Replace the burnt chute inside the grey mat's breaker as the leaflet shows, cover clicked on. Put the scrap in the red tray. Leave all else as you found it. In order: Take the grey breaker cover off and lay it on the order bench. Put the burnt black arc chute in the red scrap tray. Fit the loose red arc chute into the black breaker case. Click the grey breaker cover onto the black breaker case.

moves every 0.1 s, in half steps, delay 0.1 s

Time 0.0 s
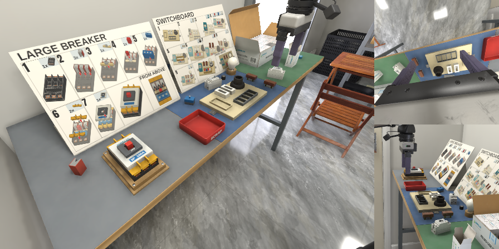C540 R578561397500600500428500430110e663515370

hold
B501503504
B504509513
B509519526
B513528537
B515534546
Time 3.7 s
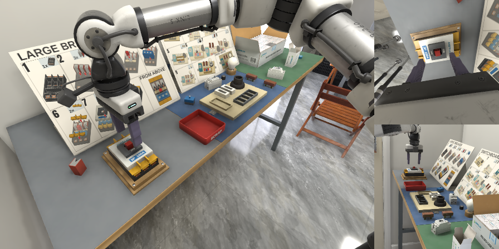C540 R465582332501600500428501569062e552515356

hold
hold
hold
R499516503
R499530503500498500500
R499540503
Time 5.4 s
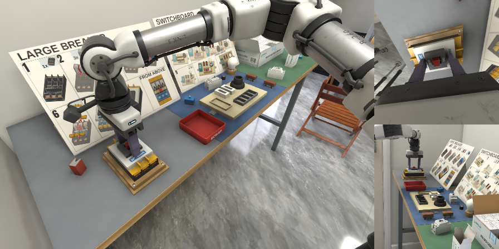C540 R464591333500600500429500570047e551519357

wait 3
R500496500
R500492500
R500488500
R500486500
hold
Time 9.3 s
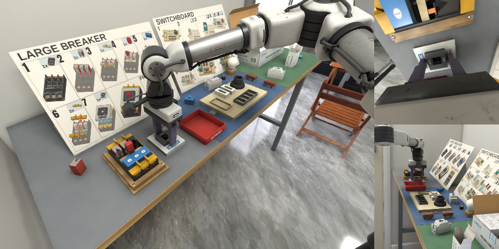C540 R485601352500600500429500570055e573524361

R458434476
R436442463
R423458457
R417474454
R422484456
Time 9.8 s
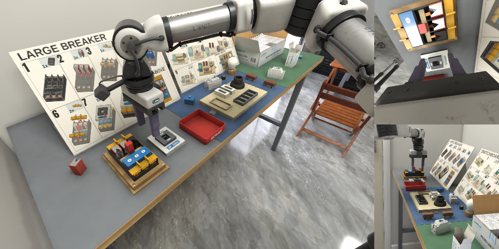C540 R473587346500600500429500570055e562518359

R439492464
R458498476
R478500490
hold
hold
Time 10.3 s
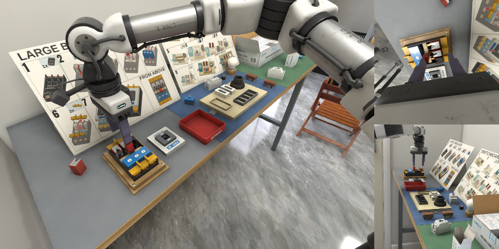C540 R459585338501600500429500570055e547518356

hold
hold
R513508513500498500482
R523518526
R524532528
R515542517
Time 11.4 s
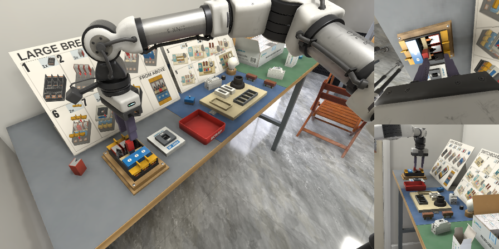C540 R462587341500600496428503569037e551521357

R503558517
R503554517
R503534517
R503514517
R502502515
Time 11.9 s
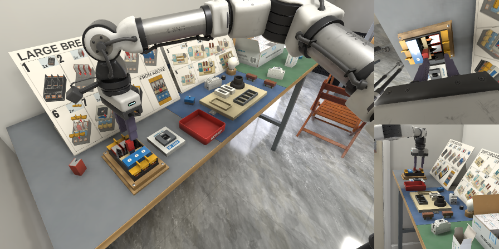C540 R463587341500600495428504569037e551521357

R503494512
R500490504
R500492500
hold
hold
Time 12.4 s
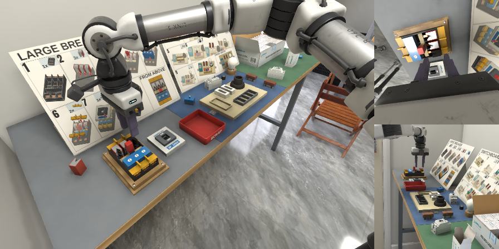C540 R463586343500600500428500570037e552519357

hold
R499514498
R501528497
R502536499
R501532502
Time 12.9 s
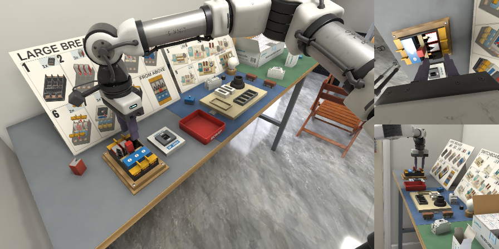C540 R463589342500600500428500570037e552519357

R500526500
R499518498
R500510500
hold
hold
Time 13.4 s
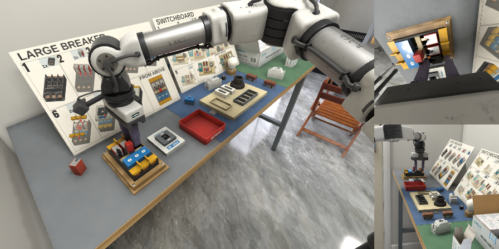C540 R463594342500600500428500570037e552522358

hold
hold
R500500500500500500473
hold
hold
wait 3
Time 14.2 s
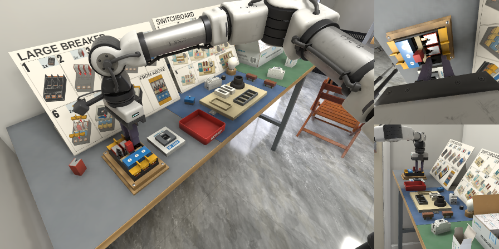C540 R463594343500600500428500570024e552522358

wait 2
R500482500
R500464500
R500448500
R503444501
R520440509500504500500
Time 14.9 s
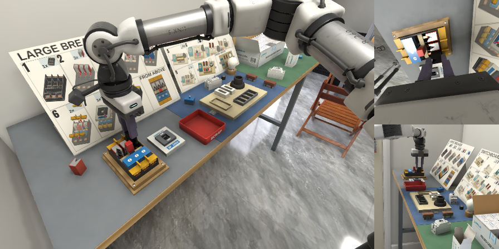C540 R463586343500600501428500570024e552519357

R539440519500510500500
R565452531500514500500
R585466540500516500500
R595484546499518498500
R598494547499520498500
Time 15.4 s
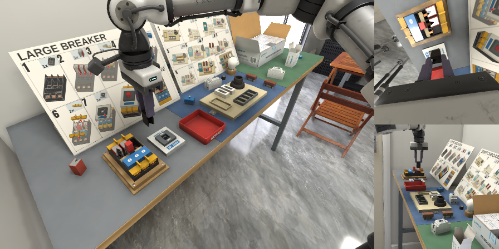C540 R478574350499600501436499577024e566512358

R598506547499520498500
R598516547500520500500
R595528546500520500500
R589540545499520498500
R576558538499518498500
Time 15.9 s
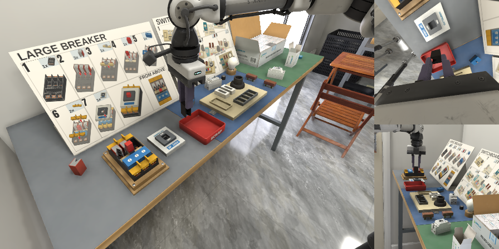C540 R503578362500600500451499587024e591512357

R560572530500516500500
R538572517500512500500
R517560509502508499500
R504542502
R500524500
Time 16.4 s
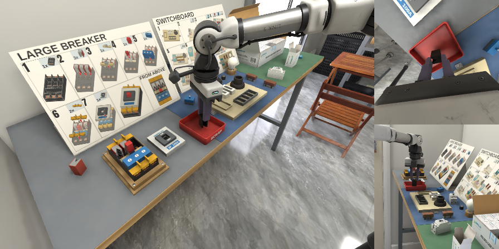C540 R514594367500600500461500592024e603519356

R500510500
hold
hold
R500500500500500500516
hold
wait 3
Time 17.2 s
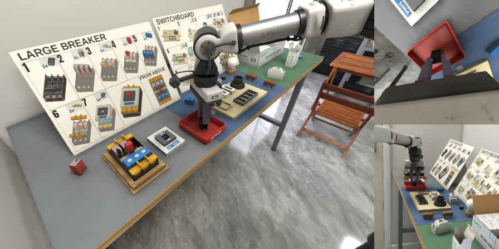C540 R514597367500600501461500592025e602520356

hold
hold
hold
R493482497500502500500
R483464491498504501500
R454456478498508501500
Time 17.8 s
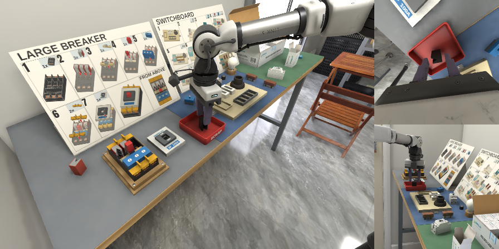C540 R513594367500600501462500592040e602519356

R428460466500512500500
R409468457500516500500
R404478452500516500500
R401486452500518500500
R401490452500518500500
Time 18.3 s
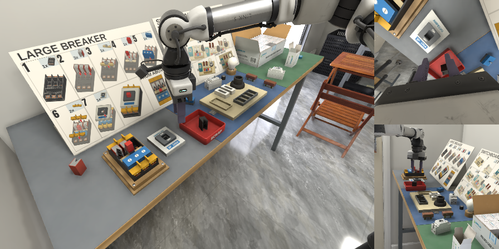C540 R493586357500600500473500596040e585515358

R400494450500520500500
R400496450500520500500
R400498453501520502500
R400500453501518502500
R401504452501518502500
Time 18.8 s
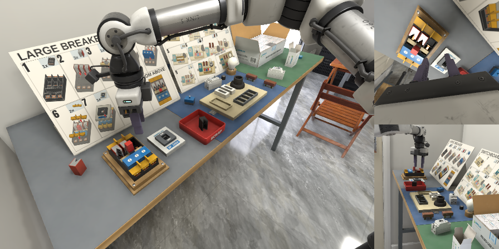C540 R467585345501600500491500600040e559514357

R401506452500518500500
R401510452498518501500
R401512452499518503500
R405516454501516502500
R412518457501514502500
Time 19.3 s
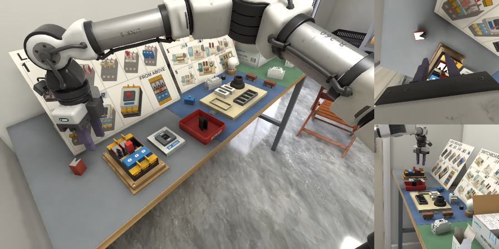C540 R441587332500600500507500600040e533518349

R432520468500512500500
R455518480
R479510492501502502500
hold
R501500502
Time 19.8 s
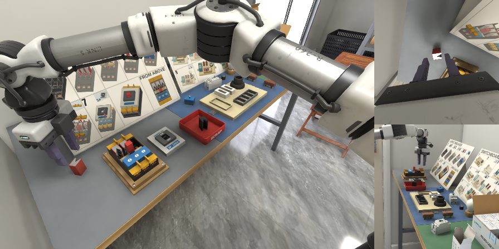C540 R428591326500600500514500599040e517523340

hold
hold
hold
R502510499500506500500
R504522500500510500500
R504530500500508500500
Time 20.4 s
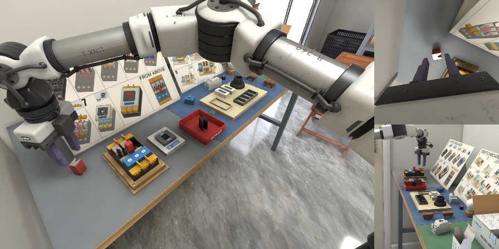C540 R429592326500600501516500599040e518523340

R503528501
R500522500
R500516500
hold
hold
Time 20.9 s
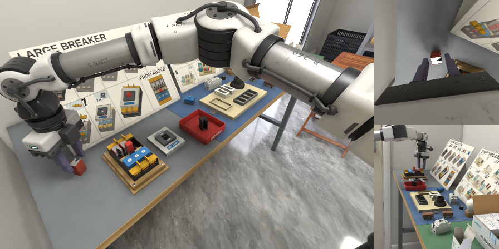C540 R429598326500600500518500598040e518525341

hold
R498500501500500500469
hold
hold
hold
hold
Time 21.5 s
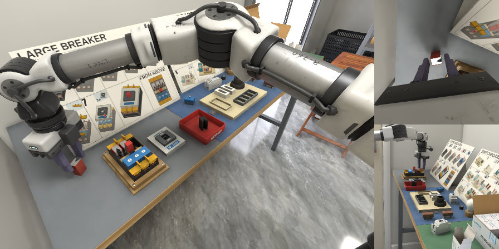C540 R429598326500600500518500598038e518526341

hold
hold
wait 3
R502482499500510500500
R505464501500524500500
R513448506500548500500
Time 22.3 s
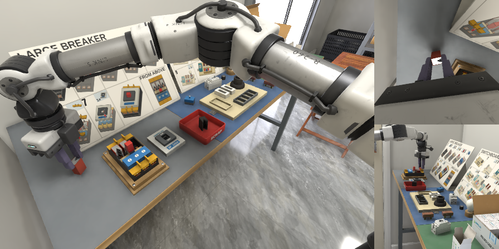C540 R429596326500600501523499597024e518525341

R523448512499566498500
R534452517499578498500
R539462519500580500500
R543470521500580500500
R546476522499580498500e545476520
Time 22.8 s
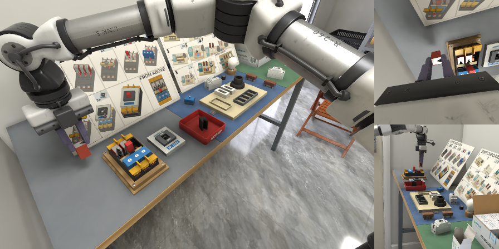C540 R437584330500600501575500566024e525515343

R547482523499580498500e544488523
R547486523499580498500e546500526
R546488522500580500500e547506528
R548492522500580500500e549498524
R550496526500580500500e549504524
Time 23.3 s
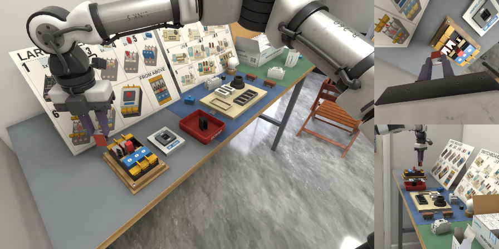C540 R449580335500600500600500500024e537512349

R552498525499580498500e552500520
R553506527499580498500e551492516
R550512526500574500500
R536524518500552500500
R517530509500528500500
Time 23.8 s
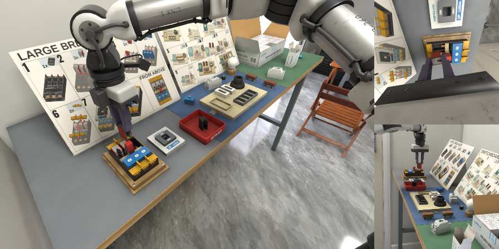C540 R462581342500600500577500436024e550511354

R504522502499512498500
R500508500
R500500500500500500500
hold
hold
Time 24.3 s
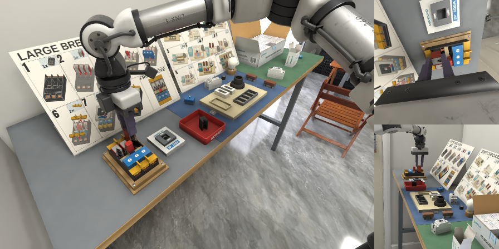C540 R463585342500600500572500430024e552511355

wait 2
R502502499
R503506501
R504508502
R502510503
R501510502
R501508502
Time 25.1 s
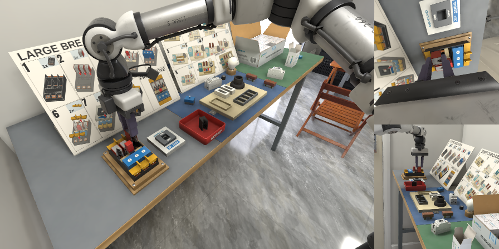C540 R464587343500600500572500431024e552512355

R501506502
R501510502
R501512502
R501512502
R501512502
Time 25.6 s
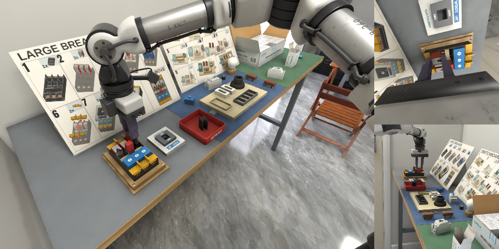C540 R464589343500600500572500431024e552513355

R500512500
R500512500
R501512502
R501512502
R501510502
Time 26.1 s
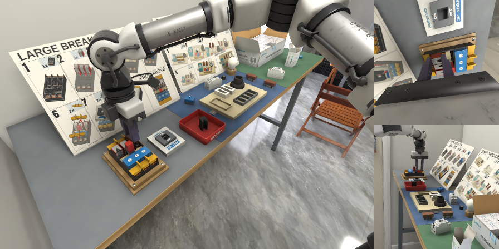C540 R464592343500600500572500431024e552514356

R501510502
R501508502
R501506502
hold
hold
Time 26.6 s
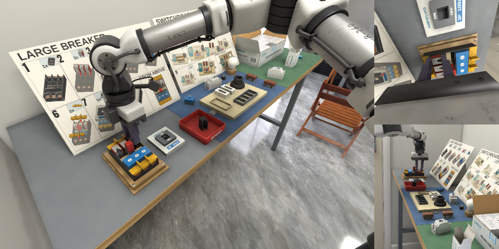C540 R464594343500600500572500430024e551515356

hold
R501502502500500500516
hold
R501500502
hold
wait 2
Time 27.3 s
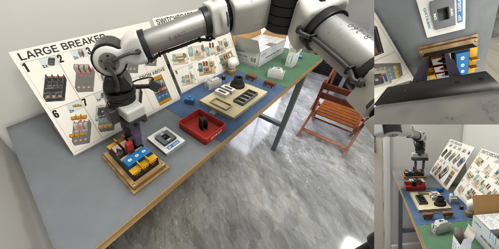C540 R464594343500600500572500430040e552516356

hold
hold
R500482500500500500522
R509468504
R538478517
R567500530
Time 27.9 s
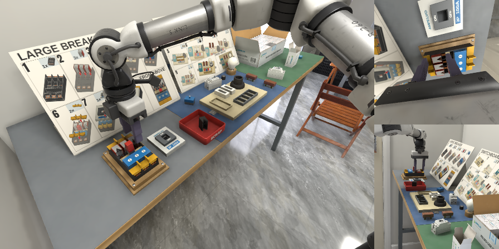C540 R465590344500600500572500431051e553514356

R580518536
R576524534500500500500
R562522526
R541516518
R520510509
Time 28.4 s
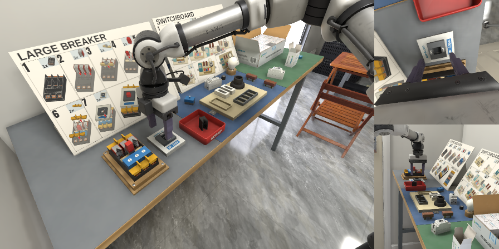C540 R483595351500600500572500430062e570513358

R507504503
hold
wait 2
R500512500
R503524501
R503528501
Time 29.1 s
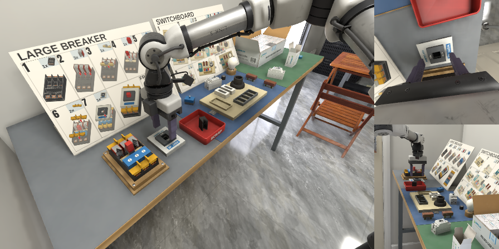C540 R485596352500600500572500430062e572513359

R500526500502502499500
R498520501
R498516501500500500500
hold
hold
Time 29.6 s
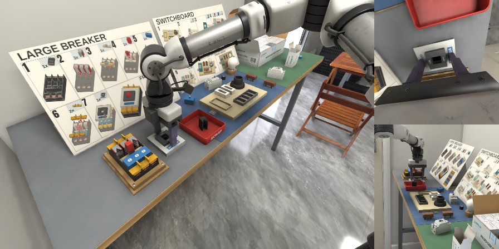C540 R485602352500600500571500430062e571516359

hold
R502500499500500500467
hold
R500500500
hold
hold
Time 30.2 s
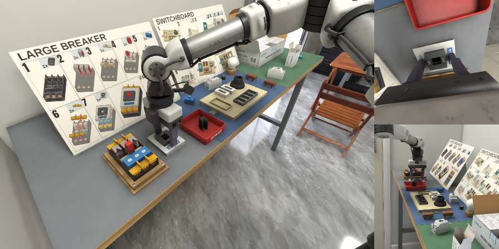C540 R485602352500600500571500430062e571516359

hold
hold
hold
R500480500e504496500
R498456497e505488497
R488430488e499472491
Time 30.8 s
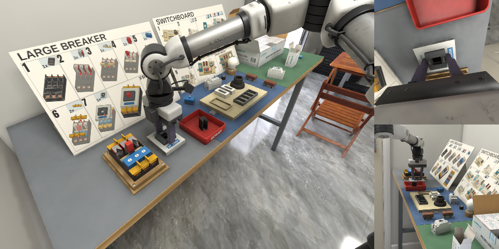C540 R485600352500600500571500430045e571516359

R476418475e488476491
R457420458e466492494
R443436443e445496493
R433460435
R432480436
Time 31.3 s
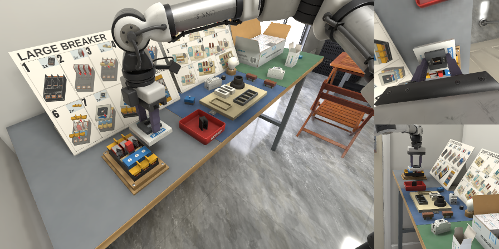C540 R475582343500600500571500430045e566512358

R446498448
R463504466
R481504483
hold
hold
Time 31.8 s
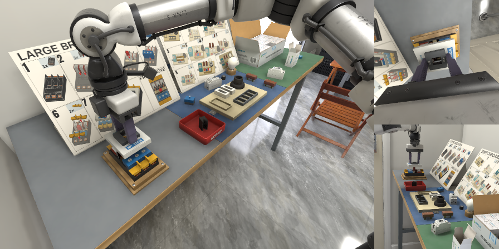C540 R464581333501600500571500430045e552511355

hold
hold
R500514500
R499528498
R499532498
R500528500
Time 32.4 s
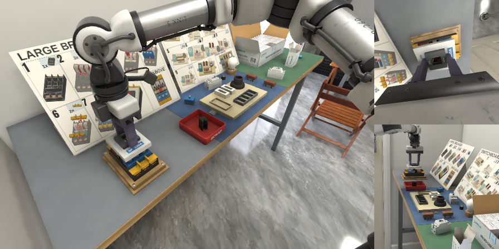C540 R464585333500600500571500430045e551512355

R500522500
R500518500
R500516500
R500514500
R500510500
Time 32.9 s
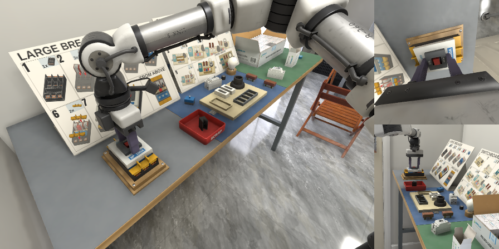C540 R464590333500600500571500430045e551515356

hold
hold
R500498500
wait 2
R500506500
R500512500
R500516500
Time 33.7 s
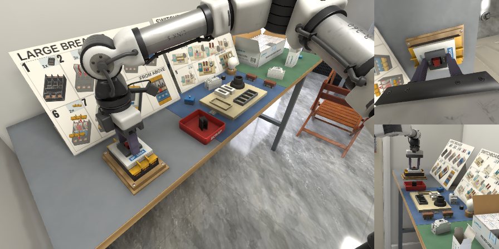C540 R464591333500600500571500430045e551515356

R500520500
R500522500
hold
R498514501
R498506501
R500502500
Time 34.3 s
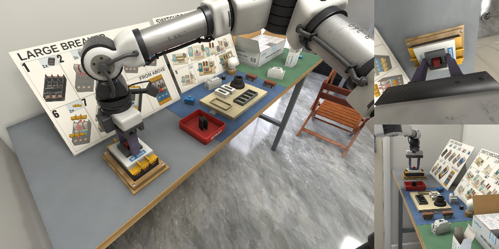C540 R465591333500600500571500430045e550516356

R500498500
R500496500
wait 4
R500500500
hold
hold
hold
R500500500500500500521
hold
